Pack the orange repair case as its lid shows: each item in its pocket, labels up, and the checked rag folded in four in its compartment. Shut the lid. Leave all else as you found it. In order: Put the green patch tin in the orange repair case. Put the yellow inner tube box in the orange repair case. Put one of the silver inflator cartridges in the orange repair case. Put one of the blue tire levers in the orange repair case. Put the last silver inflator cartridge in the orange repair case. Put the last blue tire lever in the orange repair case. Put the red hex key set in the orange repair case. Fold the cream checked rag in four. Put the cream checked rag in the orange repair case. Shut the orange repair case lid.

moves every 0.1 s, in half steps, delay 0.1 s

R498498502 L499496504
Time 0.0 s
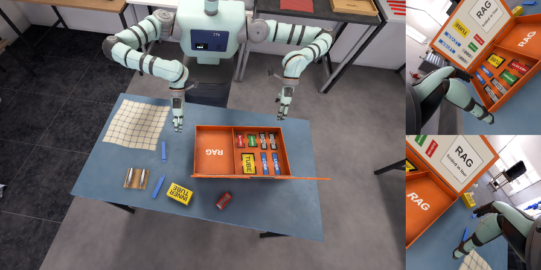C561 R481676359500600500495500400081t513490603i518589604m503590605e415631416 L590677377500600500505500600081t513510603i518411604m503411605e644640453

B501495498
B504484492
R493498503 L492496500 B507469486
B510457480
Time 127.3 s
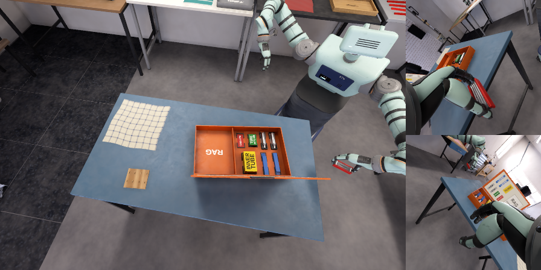C561 R586683455501600491513491401044t513511604i518568605m503567605e610651548 L659699319500600500585500447071t513504605i518420606m503420605e731684343

B507484505
B508480506
B510477507
B512474509
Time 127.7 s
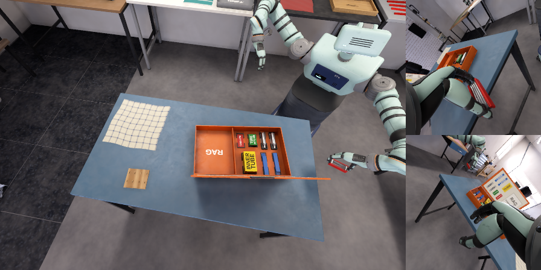C561 R578683456501600491514491401044t513511604i518568605m503567605e603651549 L654699321500600500586500448071t513504605i518420606m503420605e727684346

B513470510
B514466511
B516463512
B518460513
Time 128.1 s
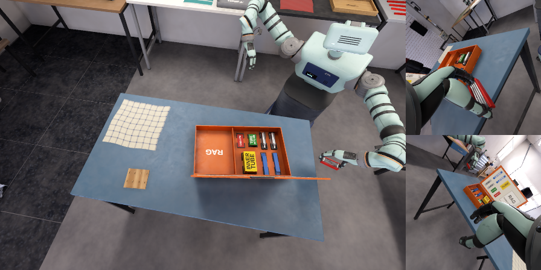C561 R565683456502600491518491402044t513511604i518568605m503567605e587651550 L645699324500600500587500451071t513504605i518420606m503420605e717684351

B519456514
B520453515
B522451515
B523449516
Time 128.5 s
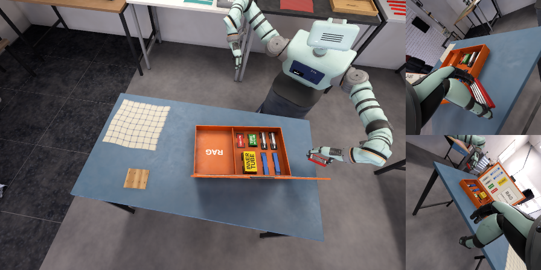C561 R546683456502600491522491403044t513511604i518568605m503567605e565651550 L632699327500600500589500455071t513504605i518420606m503420605e703684357

B524446517
B525443518
B527441519
B527440520
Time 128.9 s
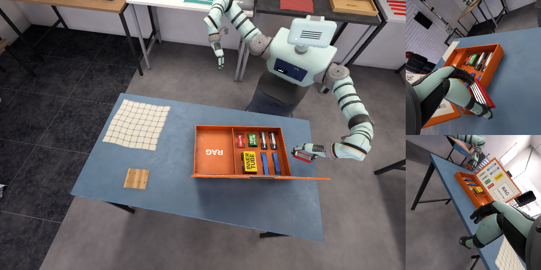C561 R523683455503600491527491404044t513511604i518568605m503567605e537651550 L615699331500600500592500460071t513504605i518420606m503420605e685684364

B528438520
B529436520
B529435521
B529434521
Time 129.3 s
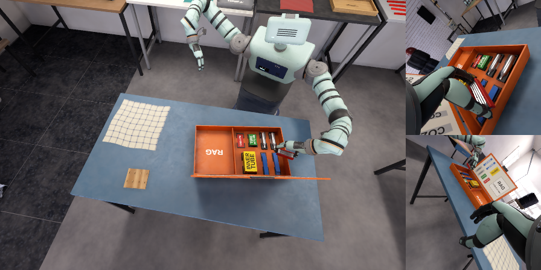C561 R496683452503600492533491406044t513511604i518568605m503567605e505651548 L596699334500600500594500466071t513504605i518420606m503420605e664684371

B530433521
B530433522
B530432522
Lt500482502i499515501 B531432522
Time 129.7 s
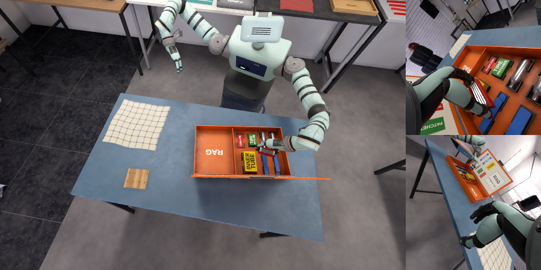C561 R468683447504600492539491408044t513511604i518568605m503567605e471651543 L576699336500600500596500472071t513504605i518420606m503420605e641684378

B531432522
B530432521
B530432521
B530433522
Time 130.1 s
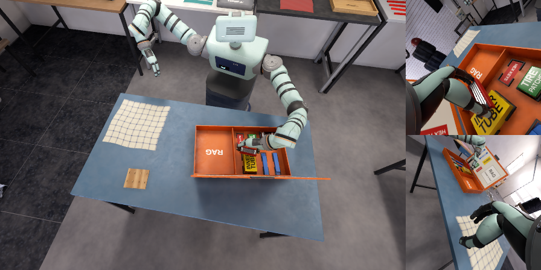C561 R439683440504600492545491411044t513511604i518568605m503567605e436651536 L554699336500600500598500478071t513504605i518421606m503420605e617684383

B530434521
B529435521
B529437520
B528438520
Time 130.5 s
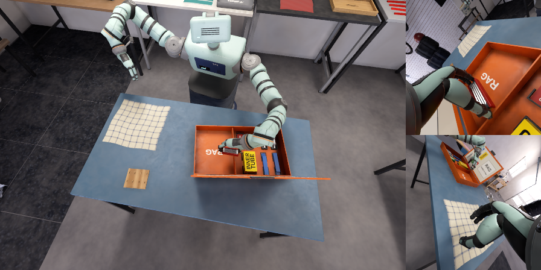C561 R413683431505600492551491414044t513511604i518568605m503567605e403651527 L534699335500600500599499485071t513504605i518421606m503420605e594684386

B527440519
B526442519
B525444518
B524446517
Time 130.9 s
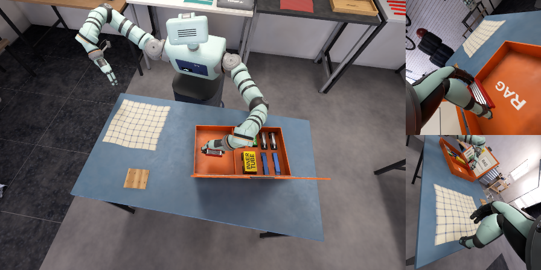C561 R389683422505600493556491418044t513511604i518568605m503567605e373651517 L516699333500600500600499491071t513504605i518421606m503420605e572684387

B523449516
B521451516
B520454515
B519457514
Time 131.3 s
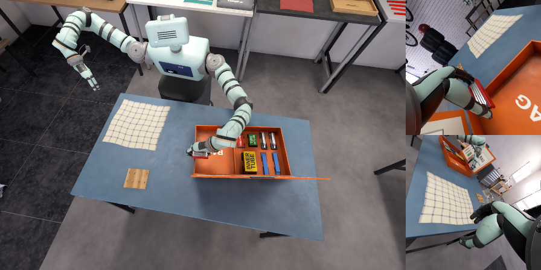C561 R369683413506600493560491420044t513511604i518568605m503567605e348651507 L500699331501600500600499496071t513504605i518421606m503420605e554684387

B518460513
B516463512
B514467510
B513470509
